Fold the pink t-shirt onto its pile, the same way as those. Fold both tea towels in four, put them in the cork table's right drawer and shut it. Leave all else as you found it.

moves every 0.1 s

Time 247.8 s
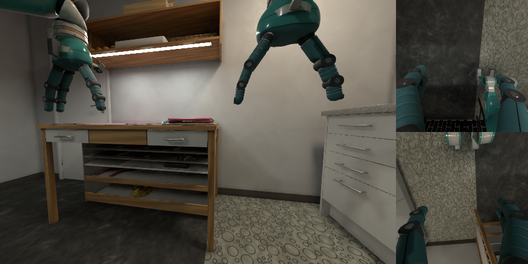C505 R538488307500600499403500523126t500425646i512574647m488574647e607443281 L427491331499600499597500477126t500575645i512426647m488426647e376451280 E514504

hold
R500499500 L500498500
R500495500e499502502 L500495500e500495499
R500490499e499501503 L500490500e500490499
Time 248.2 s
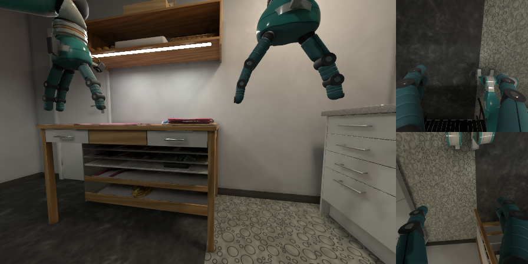C505 R538488307500600500403500523126t500425646i512574647m488574647e606445282 L427490331500600499597500477126t500575645i512426647m488426647e376451279 E514504

R500486499e498496502 L500486500e500485498
R500482500e498492501 L500482499e500481498
R500478500e497488501 L500478499e501478498
R500475500e497486500 L500475500501500500500e502477498
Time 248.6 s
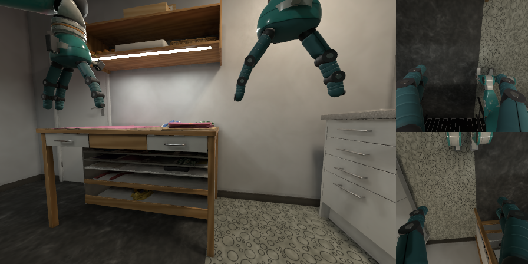C505 R538487307500600500403500523126t500425646i512574647m488574647e605449282 L426489330500600499597500477126t500575645i512426647m488426647e376451279 E514504

R500475500501500500500e497484500 L500475500e502477498
R500478500e498484499 L501478500e502477498
R500478500e497483499 L501479500e502476498
R500479500e497482499 L500478501e502475497
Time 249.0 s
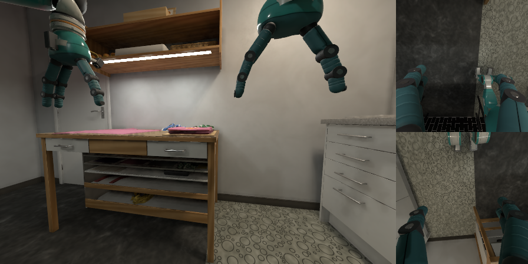C505 R538485306500600501403500523126t500425646i512574647m488574647e604451281 L427488330500600500597500477126t500575645i512426647m488426647e377450277 E514504

R500477500e497481499 L500476500e502473497
R500477500e497481498 L500477500e502473496
R500479500e498481498 L500479500e501475496
R500479500e498482498 L500479500e501475496
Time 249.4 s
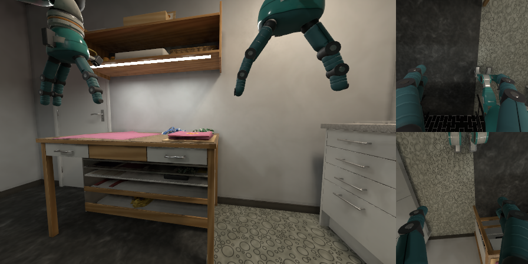C505 R538485306500600501403500523126t500425646i512574647m488574647e603452279 L426487329500600500597501477126t500575645i512426647m488426647e377448275 E514504

R500479500e498481498 L500480500e501474496
R500479500e498480497 L500478500e502472495
R500479500e498480497 L500479500e502473495
R500480499e498481496 L500480500e501474495
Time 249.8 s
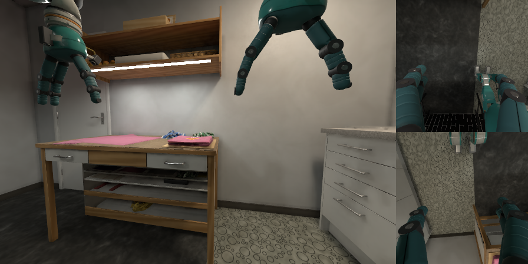C505 R537485304500600501403500523126t500425646i512574647m488574647e602453277 L426487328500600500597500477126t500575645i512426647m488426647e378445272 E514504

R500477499501500500500e497479496 L500478499501500500500e502470494
R500477500e497477495 L500476499e503467492
R500480500e497479494 L500479500e504468493
R500481500e497480494 L500481500e504468493
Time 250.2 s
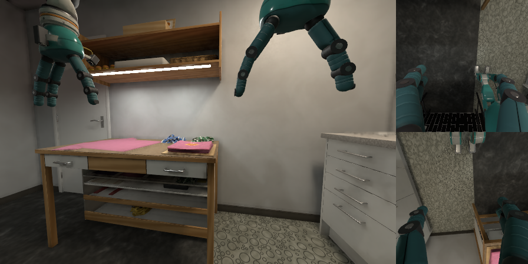C505 R537486303500600501403500523126t500425646i512574647m488574647e601454273 L426488326500600501597501477126t500575645i512426647m488426647e379442268 E514504

R500479500e497478492 L500479500e506464491
R500479499e496478492 L500478500e507462490
R500479499e495479491 L500479499e509461490
R500479500e494478489 L500480499e512459489
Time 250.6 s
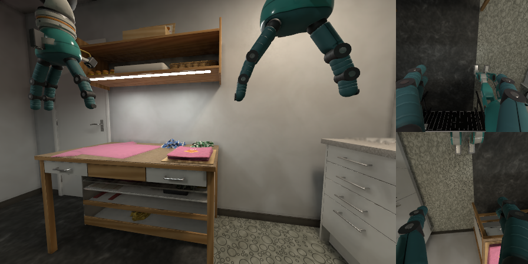C505 R537488301500600501403500523126t500425646i512574647m488574647e599457268 L425491325500600501597501477126t500575645i512426647m488426647e382438263 E514504

R500482500e494480488 L500481500e515458489
R500486500e493483487 L500485501e518460490
R500491501499500500500e492486486 L500490501e521464491
R501497501e493494490 L500496501499500500500e518475495
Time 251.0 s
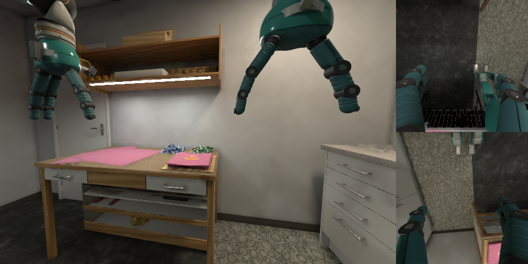C505 R536495301500600501403500523126t500425646i512574647m488574647e595461262 L425497324500600501597501477126t500575645i512426647m488426647e390432258 E514504

R501502502499500500500e496503497 L500502502e512489500
R501504502e499506502 L500504502499500500500
hold
hold
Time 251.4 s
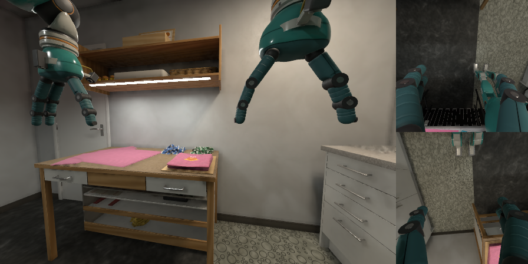C505 R537497301500600499403500523126t500425646i512574647m488574647e594464261 L425500325500600499597500477126t500575645i512426647m488426647e393431258 E514504

R499496498
R500498499500500500500
E510511
E530531
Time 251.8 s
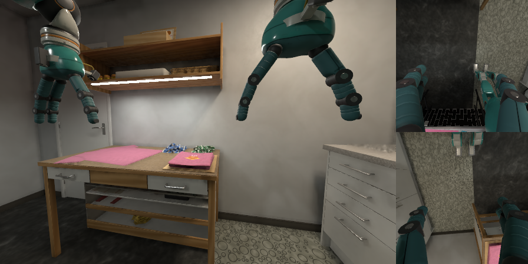C506 R538496300500600499403500525126t500425646i512574647m488574647e595463259 L427499326500600499597500475126t500575645i512426647m488426647e394430260 E515506

E547549
E548551
E533535
hold
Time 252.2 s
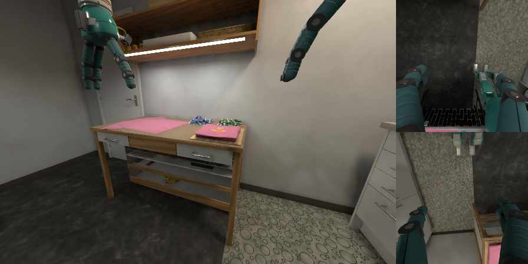C517 R551492292499600499409500542126t500425646i512574647m488574647e599458241 L446494338499600499591500458126t500575645i512426647m488426647e402425279 E525517

hold
hold
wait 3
E496500
E480500
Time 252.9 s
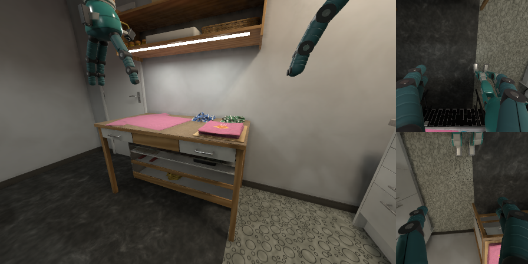C518 R552491292500600499410500543126t500425646i512574647m488574647e599458241 L447494338500600499590500457126t500575645i512426647m488426647e402425280 E526517

E452500
E419500
E389500
E367500
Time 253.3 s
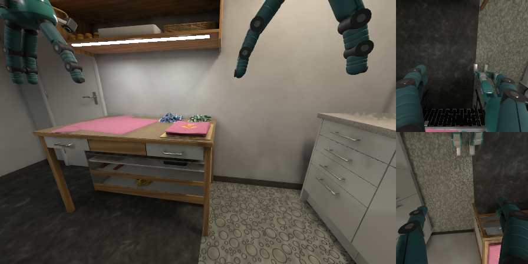C518 R530491303500600499401500515126t500425646i512574647m488574647e591458268 L417494318500600499599500485126t500575645i512426647m488426647e391425248 E509517

E355500
L500500500 E355500
E367500
E389500
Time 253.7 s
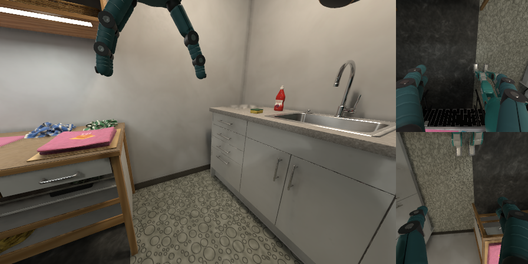C518 R480491306500600499411500455126t500425646i512574647m488574647e549458313 L380494251500600499589500546126t500575645i512426647m488426647e399425180 E473517

E420500
hold
hold
hold
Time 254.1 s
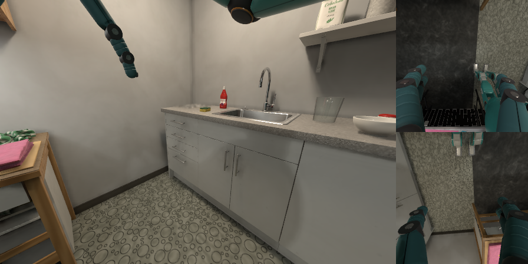C518 R459491297500600499426500432126t500425646i512574647m488574647e524458322 L377494217500600499573500568126t500575645i512426647m488426647e415425154 E457517

hold
hold
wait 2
E503500
E517500
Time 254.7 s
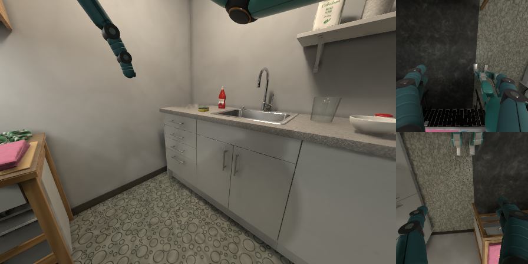C518 R459491297500600499426500432126t500425646i512574647m488574647e525458322 L377494218500600499573500568126t500575645i512426647m488426647e415425154 E458517

E543500
E574500
E604500
E629500
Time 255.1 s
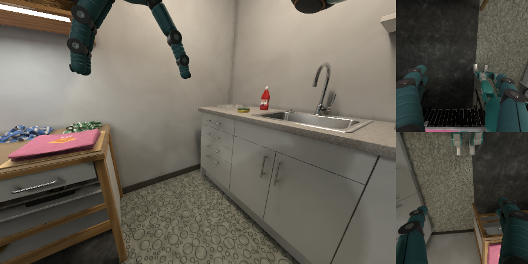C518 R485491307500600499408500460126t500425646i512574647m488574647e555458310 L381494259500600499592500540126t500575645i512426647m488426647e396425186 E477517

E647500
E657500
E659500
E651500
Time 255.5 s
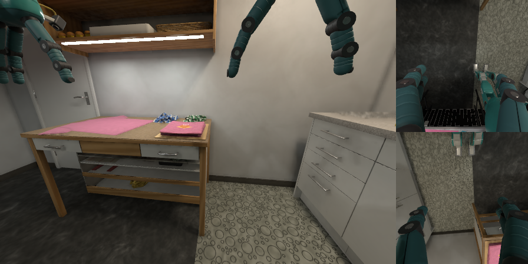C518 R539491299500600499404500527126t500425646i512574647m488574647e595458257 L429494327500600499596500474126t500575645i512426647m488426647e394425261 E516517

E636500
E612500
E583500
E550500
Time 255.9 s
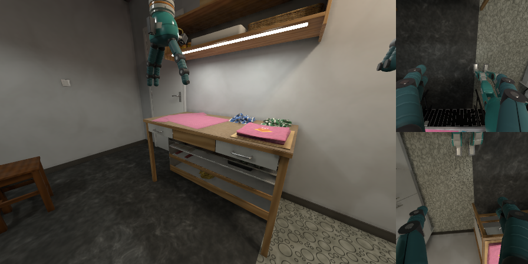C518 R569491274499600500427500568126t500425646i512574647m488574647e599458211 L483494349499600500574500432126t500575645i512426647m488426647e422425306 E543517

hold
hold
hold
hold
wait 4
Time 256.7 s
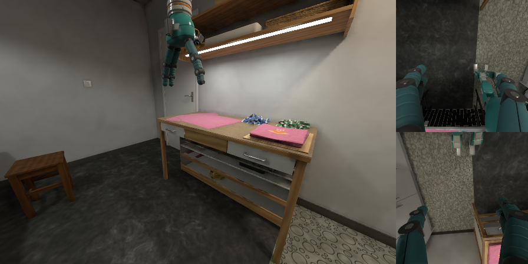C518 R571491270499600500430500572126t500425646i512574647m488574647e598458206 L490494350499600500570500429126t500575645i512426647m488426647e427425311 E546517

B501502500
B502504500
B503505500
B504507500
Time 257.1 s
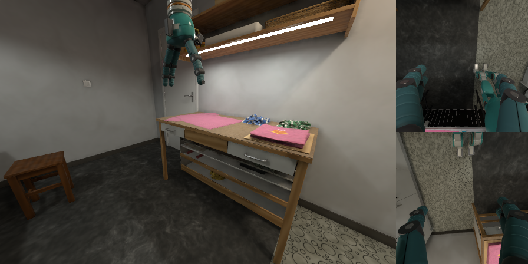C518 R571491270499600500430500572126t500425646i512574647m488574647e599458205 L490494350499600500570500429126t500575645i512426647m488426647e427425310 E546517

B505508500
B506509501
B507511501
B508513500
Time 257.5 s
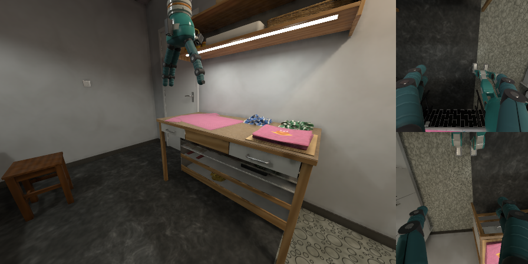C518 R571491270499600500430500572126t500425646i512574647m488574647e598458205 L490494350499600500570500429126t500575645i512426647m488426647e427425310 E546517

B509514500
B509515501
B510516501
B511518501
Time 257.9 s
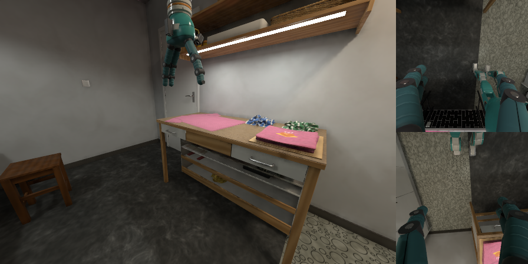C518 R571491270499600500430500572126t500425646i512574647m488574647e599458205 L490494350499600500570500429126t500575645i512426647m488426647e427425310 E546517

B512519500
B512521500
B513522501
R499500500 B514523501
